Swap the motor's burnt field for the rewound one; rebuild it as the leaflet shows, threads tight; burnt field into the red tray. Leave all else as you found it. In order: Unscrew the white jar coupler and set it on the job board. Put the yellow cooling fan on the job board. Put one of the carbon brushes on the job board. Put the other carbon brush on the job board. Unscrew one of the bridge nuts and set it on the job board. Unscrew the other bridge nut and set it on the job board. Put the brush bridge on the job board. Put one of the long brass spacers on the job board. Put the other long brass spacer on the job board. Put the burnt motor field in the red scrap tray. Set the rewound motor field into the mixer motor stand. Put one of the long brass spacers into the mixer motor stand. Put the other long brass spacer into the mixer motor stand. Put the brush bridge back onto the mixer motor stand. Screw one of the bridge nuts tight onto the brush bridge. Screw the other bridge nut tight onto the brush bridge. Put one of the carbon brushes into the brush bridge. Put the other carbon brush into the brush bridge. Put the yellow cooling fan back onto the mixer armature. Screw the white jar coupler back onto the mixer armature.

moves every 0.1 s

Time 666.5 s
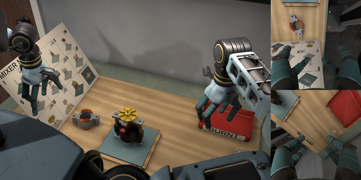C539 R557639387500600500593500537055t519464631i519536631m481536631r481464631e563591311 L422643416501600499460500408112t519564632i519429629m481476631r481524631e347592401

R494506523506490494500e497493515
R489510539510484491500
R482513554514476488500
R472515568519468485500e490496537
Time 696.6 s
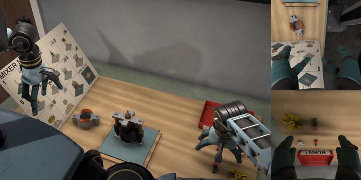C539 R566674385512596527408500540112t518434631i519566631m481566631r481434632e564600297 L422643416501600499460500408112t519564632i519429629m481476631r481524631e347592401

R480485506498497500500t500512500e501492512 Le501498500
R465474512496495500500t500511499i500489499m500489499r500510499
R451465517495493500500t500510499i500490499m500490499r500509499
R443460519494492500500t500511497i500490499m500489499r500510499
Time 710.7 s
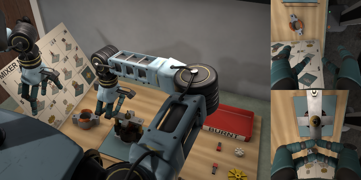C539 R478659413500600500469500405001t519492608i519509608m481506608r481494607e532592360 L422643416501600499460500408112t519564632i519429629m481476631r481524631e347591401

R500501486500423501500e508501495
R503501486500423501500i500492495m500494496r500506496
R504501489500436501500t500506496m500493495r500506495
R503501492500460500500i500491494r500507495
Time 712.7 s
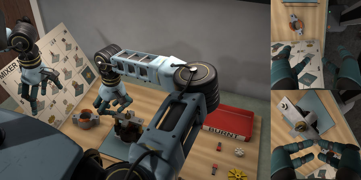C539 R480660415500600500407500462009t519487608i519512608m481512608r481488608e532590360 L422643416501600499460500408112t519564632i519429629m481476631r481524631e347591401

R508500502500552500500i500501501m500501501
hold
Rm500501501
hold
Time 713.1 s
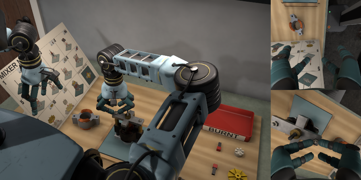C539 R482660416500600500400500496010t519487609i519513609m481513609r481487609e532590360 L422643416501600499460500408112t519564632i519429629m481476631r481524631e347591401

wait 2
Rt500505500i500495500m500495500r500505500
hold
Rt500505500i500495500m500495500r500505500
Rt500499499i500500499m500495500r500505500
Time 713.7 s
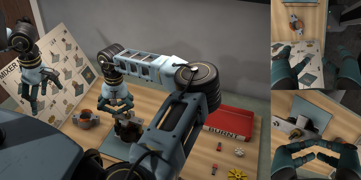C539 R482660416500600500400500496004t519490610i519510610m481508609r481491609e532590360 L422643416501600499460500408112t519564632i519429629m481476631r481524631e347591401

Rt500502498i500498498m500499499r500501499
Rt500504497i500495496m500497497r500503497
R498500498500487500500t500504498i500495497
R494499497501463500500i500496499
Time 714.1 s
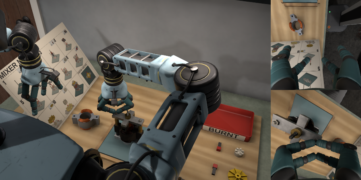C539 R482660416500600500401500488001t519492608i519509608m481506608r481493608e532590360 L422643416501600499460500408112t519564632i519429629m481476631r481524631e347591401

R491500495501442500500i500497499
R490500493500430500500
R491500491500425500500t500503498i500496498m500497498r500503498
R493500489500424500500t500504498i500495497m500496498r500504498
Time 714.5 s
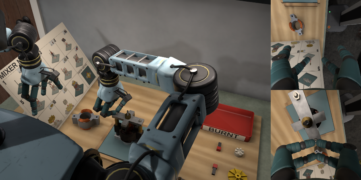C539 R479659414500600500431500428001t519491608i519508608m481506607r481494607e532591360 L422643416501600499460500408112t519564632i519429629m481476631r481524631e347591401

R496500487500423500500e503501498
R498500487500423500500t500505497i500494496m500495497r500505497
R501500486500423500500
R503500487500424501500i500492495m500494495r500506495
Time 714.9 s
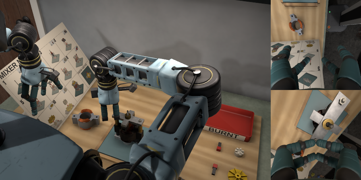C539 R478659410500600500524500403000t519492609i519508608m481506608r481494608e533592359 L422643416501600499460500408112t519564632i519429629m481476631r481524631e347591401

R504500489500437501500t500506496r500507495
R503500493500461500500i500491494m500493495
R502501496500482500500
Rt500507495i500490493m500492494r500508494
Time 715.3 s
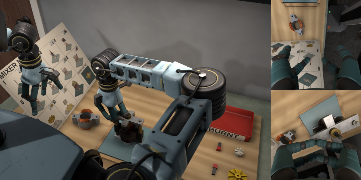C539 R479659408500600500564500423000t519492609i519508608m481506607r481495607e536593358 L422643416501600499460500408112t519564632i519429629m481476631r481524631e347591401

hold
hold
Rt500505497i500492495m500494496r500506496
R500501499500505500500t500502499i500497499m500498499r500502499
R498501502500526500500t500499500i500501500m500501500r500499500
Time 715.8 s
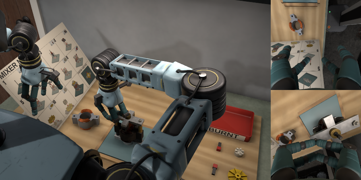C539 R479659408500600500564500423000t519492609i519508608m481506608r481494608e536593358 L422643416501600499460500408112t519564632i519429629m481476631r481524631e347591401

R497501506500549500500t500497500i500504500m500503500r500497500
R497501509500566500500t500495500i500505500m500504499r500496499
R499500511500574500500t500496500e491497506
R501499511500576500500e492496505
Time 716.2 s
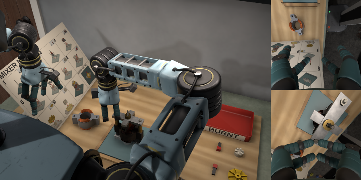C539 R478660411500600500505500400009t519488609i519512608m481509607r481491607e533592360 L422643416501600499460500408112t519564632i519429629m481476631r481524631e347591401

R503499510500577500500i500500501m500502501r500497501e494494503
R506499509501577500500m500502501
R508499507501577500500m500502502r500498502
R510499506501576500500m500502501r500498501
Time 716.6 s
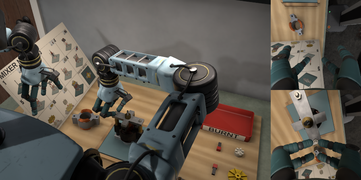C539 R479660414500600500433500426010t519487608i519513609m481511608r481488608e532591360 L422643416501600499460500408112t519564632i519429629m481476631r481524631e347591401

R511500504500572500500t500500501
R508500501500552500500i500501500
hold
R502499499
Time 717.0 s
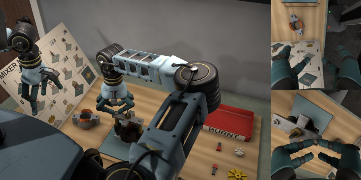C539 R482660416500600500400500491010t519487609i519513609m481513609r481487609e532590360 L422643416501600499460500408112t519564632i519429629m481476631r481524631e347591401

hold
hold
hold
Rt500505500i500495500m500495501r500505501
hold
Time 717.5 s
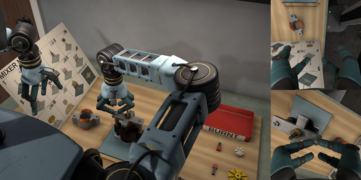C539 R482660416500600500400500496006t519489610i519511609m481511609r481489609e532590360 L422643416501600499460500408112t519564632i519429629m481476631r481524631e347591401

Rt500505500i500495500m500495500r500505500
Rt500500499i500500499m500495500r500505500
Rt500502498i500498498m500498498r500502498
Rt500503498i500495497m500497497r500503497
R498500498500487500500
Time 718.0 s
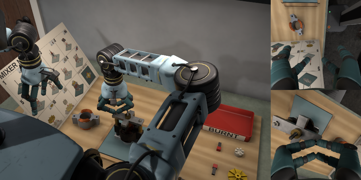C539 R482659416500600500400500496001t519492608i519509608m481507608r481493608e532590360 L422643416501600499460500408112t519564632i519429629m481476631r481524631e347591401

R494500497500464501500
R491500495500442501500m500497498r500503498
R490500493500429500500t500503498i500495497r500504498
R491501491500424500500t500504498m500496498
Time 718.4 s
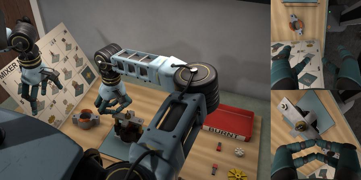C539 R480659415500600500417500445001t519492609i519508608m481506608r481494608e532591360 L422643416501600499460500408112t519564632i519429629m481476631r481524631e347591401

R493501489500423500500t500504497i500494496m500495497r500505497e500501500
R495500487500424501500
R498500487500424501500t500505497i500493496m500494496r500506496
R501500487500423500500i500492495
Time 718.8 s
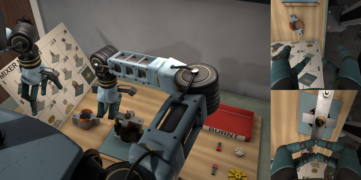C539 R478659412500600500491500400000t519492609i519508608m481506608r481494608e533591360 L422643416501600499460500408112t519564632i519429629m481476631r481524631e347591401

R503500487500423500500t500506496i500492494m500493495r500507495
R504501489500437500500
R503501493500461501500t500507495i500490493m500492494r500508494
R502501496500482501500
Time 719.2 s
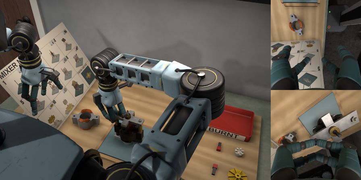C539 R478659408500600500557500418000t519492609i519508609m481505608r481494608e535592358 L422643416501600499460500408112t519564632i519429629m481476631r481524631e347591401

hold
hold
hold
Rt500506496i500492494m500494495r500506495
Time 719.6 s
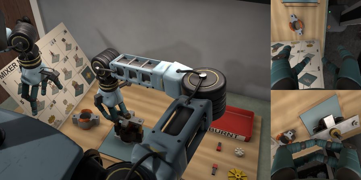C539 R479659408500600500565500424000t519492609i519508609m481505607r481494608e536593358 L422643416501600499460500408112t519564632i519429629m481476631r481524631e347591401

R500501499500505500500t500502499i500497499m500498499r500502499
R498501502500526500500t500499500i500501500m500501500r500499500
R497501506500549500500t500496500i500504500m500503500r500497500
R497501509499566500500t500495500i500505500m500504500r500496500
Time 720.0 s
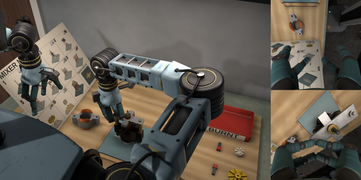C539 R478659409500600500536500407004t519490609i519510608m481508608r481492608e535593359 L422643416501600499460500408112t519564632i519429629m481476631r481524631e347591401

R499500510500574500500e491497506
R501500510500576500500e492496505
R503499510500577500500m500503500r500497500e494495503
R506499509500577500500e496497502
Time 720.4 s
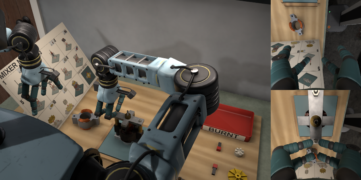C539 R478660413500600500451500413011t519487609i519513609m481511608r481489608e532591360 L422643416501600499460500408112t519564632i519429629m481476631r481524631e347591401

R508499508500577500500m500503500e497495501
R510499506501576500500m500502501r500499501
R510499504501572500500r500499501
R508499502500552500500
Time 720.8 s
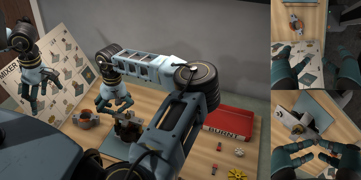C539 R481659416500600500402500480011t519487609i519513609m481513609r481487609e532590360 L422643416501600499460500408112t519564632i519429629m481476631r481524631e347591401

R505499500
hold
R501500499500503500500
hold
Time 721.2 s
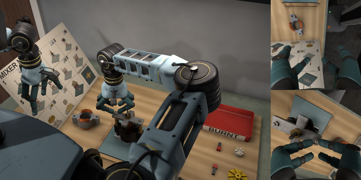C539 R482659416500600500400500496011t519487609i519513609m481513609r481487609e532589360 L422643416501600499460500408112t519564632i519429629m481476631r481524631e347591401

hold
hold
Rt500505500i500495500m500495500r500505500
hold
Rt500505500m500495500r500505500
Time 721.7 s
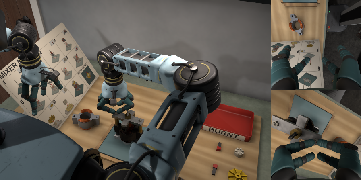C539 R482660416500600500400500496005t519490609i519511609m481510609r481490609e532589360 L422643416501600499460500408112t519564632i519429629m481476631r481524631e347591401

Rt500499500m500495500r500505500
Rt500501500i500499500m500499500r500501500
Rt500503498i500496497m500497497r500503497
R498500498501486500500i500497498
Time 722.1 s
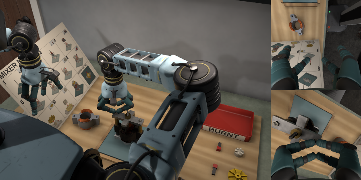C539 R482659416500600500400500496001t519491608i519508608m481507608r481493608e532589360 L422643416501600499460500408112t519564632i519429629m481476631r481524631e347591401

R495500497501463500500i500497498r500503497
R491500495500441500500i500496498m500497498r500503498
R490500493500429500500t500503498
R491500490500425500500i500495497m500496498r500504498
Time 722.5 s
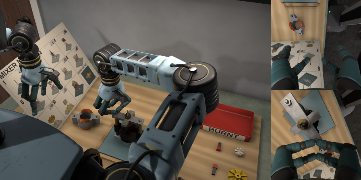C539 R479659415500600500424500436001t519492608i519508608m481506607r481494608e532591360 L422643416501600499460500408112t519564632i519429629m481476631r481524631e347591401

R493500488500424500500
R496500487500424500500t500504497i500494496m500495497r500505497
R498500487500424500500
R501500487500423501500t500505497i500493495m500494496r500506496
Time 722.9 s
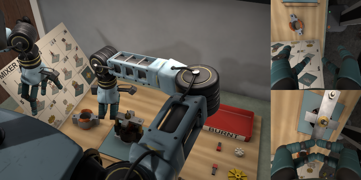C539 R477659411500600500502500400001t519492608i519508608m481506608r481494608e533592360 L422643416501600499460500408112t519564632i519429629m481476631r481524631e347591401

R504500487500423501500e509501494
R505500489500437500500t500506496i500491494m500493495r500507495
R504500493500461500500
R502500497500482500500t500507496i500490493m500492494r500508494
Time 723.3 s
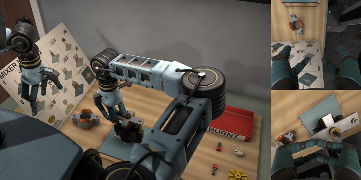C539 R478659408500600500563500422000t519492608i519508608m481506607r481495608e535592358 L422643416501600499460500408112t519564632i519429629m481476631r481524631e347591401

R501500498
hold
hold
Rt500505496i500492494m500494495r500507495
R500501499500505500500t500502498i500497498m500498498r500502498
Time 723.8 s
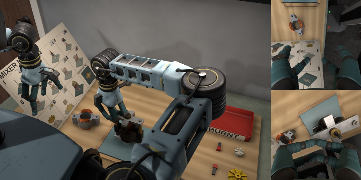C539 R478659408500600500565500424000t519492609i519509608m481506607r481495608e536592358 L422643416501600499460500408112t519564632i519429629m481476631r481524631e347591401

R499501502500525500500t500499500i500501500m500501500r500499500
R497501506500549500500t500497500i500504500m500503500r500497500
R497500509500566500500t500495500i500505500m500504500r500496500
R499500511500574501500
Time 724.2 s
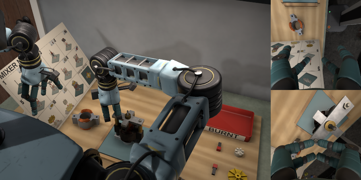C539 R478659410500600500515500401008t519488608i519512608m481509608r481491608e534592359 L422643416501600499460500408112t519564632i519429629m481476631r481524631e347591401

R501500511500576501500i500501501
R503499510500576500500m500503500r500497500e494496503
R506499509500576500500i500500501m500502501r500497501e495493502
R508499508500576500500m500502501e497494501
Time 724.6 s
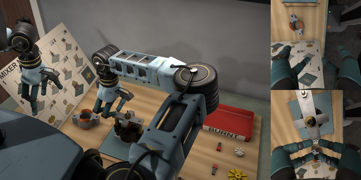C539 R478659414500600500442500419010t519487609i519513609m481511608r481489608e532591360 L422643416501600499460500408112t519564632i519429629m481476631r481524631e347591401

R510499506501577500500
R511499503500573500500
R509499501500552500500
R505499500500528500500
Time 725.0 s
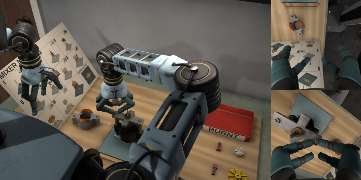C539 R482659416500600500400500491010t519487609i519513609m481512609r481488609e532589360 L422643416501600499460500408112t519564632i519429629m481476631r481524631e347591401

hold
hold
hold
hold
Rt500504501i500495500m500495501r500505501
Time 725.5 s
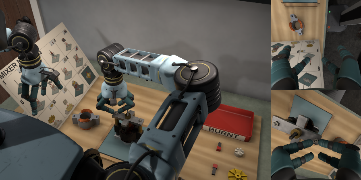C539 R482659416500600500400500496010t519487609i519513609m481512609r481488609e532589360 L422643416501600499460500408112t519564632i519429629m481476631r481524631e347591401

hold
Rt500505500i500495500m500495500r500505500
Rt500501500i500500499m500495500r500505500
Rt500502498i500496497m500497497r500503497
Rt500502498m500497497r500503497
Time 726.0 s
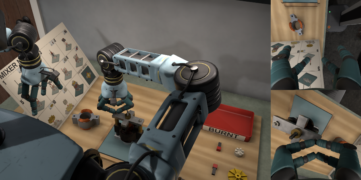C539 R482659416500600500400500496002t519491609i519509609m481507610r481493610e532589360 L422643416501600499460500408112t519564632i519429629m481476631r481524631e347591401

R498501498500487500500t500503498i500495498m500497497r500504497
R495500497500463500500m500496498
R492500495500442500500t500503498i500495497m500496497r500504497
R491501493501429500500t500504498i500494497r500504497
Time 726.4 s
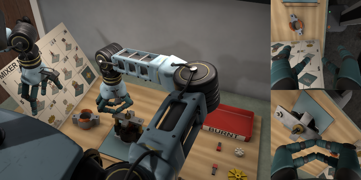C539 R480659415500600500407500464001t519491608i519508608m481506608r481494608e532590360 L422643416501600499460500408112t519564632i519429629m481476631r481524631e347591401

R492501491501425500500i500494496m500495496r500505496
R493501489500423500500
R496501488500423500500t500505497i500492495m500494496r500506496
R498501487500423500500
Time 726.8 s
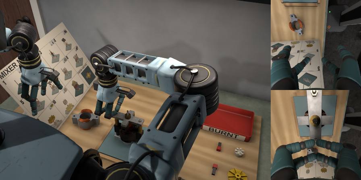C539 R478659412500600500469500405000t519491609i519508609m481506608r481494608e532592360 L422643416501600499460500408112t519564632i519429629m481476631r481524631e347591401

R501501487500423501500t500506496i500491494m500493495r500507495
R504501487500423500500e509501494
R504501490500437500500i500490493m500492494r500508494
R504501493499460500500
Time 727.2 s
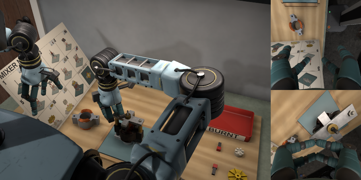C539 R478659409500600501552500414000t519491609i519508609m481505608r481495608e535592358 L422643416501600499460500408112t519564632i519429629m481476631r481524631e347591401

R502501497t500507495i500489492m500491493r500509493
hold
hold
R500501499
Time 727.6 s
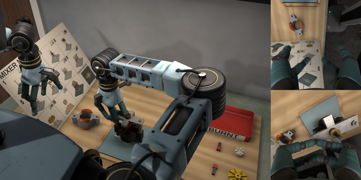C539 R479659408500600500565500424000t519491609i519508609m481505608r481495608e535592358 L422643416501600499460500408112t519564632i519429629m481476631r481524631e347591401

Rt500505496i500491494m500493495r500507495
R500501499500501500500t500502499i500497498m500498498r500502498
R500501500500505500500t500499500i500501500m500501500r500499500
R498501503500526500500t500496500i500504500m500503500r500497500
R497501506500549500500t500495500i500505500m500504500r500496500
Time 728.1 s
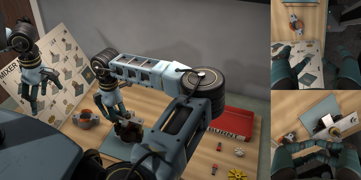C539 R478659409500600500552500415004t519489608i519510608m481508608r481492608e535592358 L422643416501600499460500408112t519564632i519429629m481476631r481524631e347591401

R497500509500566501500
R498500510500573500500t500499500
R501499510500575500500i500501500m500502500r500498500
R503499510500576500500m500502500r500498500e494495503
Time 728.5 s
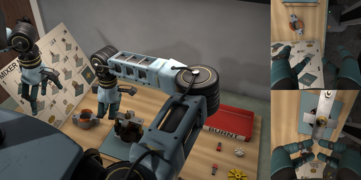C539 R478659412500600499482499402010t519487608i519513609m481510608r481490608e533592360 L422643416501600499460500408112t519564632i519429629m481476631r481524631e347591401

R506499509501577500500m500502501r500498501
R508499508501577500500m500502501r500498501
R510499506500577500500t500500501i500500501
R511500503500572500500
